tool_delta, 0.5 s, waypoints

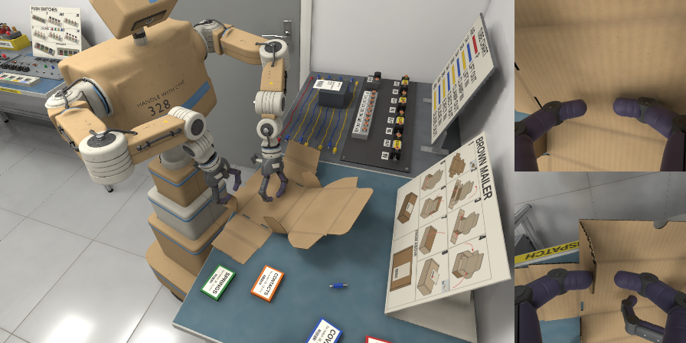R -134 739 679, 28 96 5, 54 -20 82, 20, tips 0 -16 128, 0 21 131. L -5 783 691, 1 91 -41, 63 32 71, 24, tips 0 20 130, 0 -20 130. Base. Camera 1643, -5 69 73, 100 8 0

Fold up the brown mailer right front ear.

R507546548499500500504t500496502i500501500 L505503508503501499503t500504503i500500500 B500500500
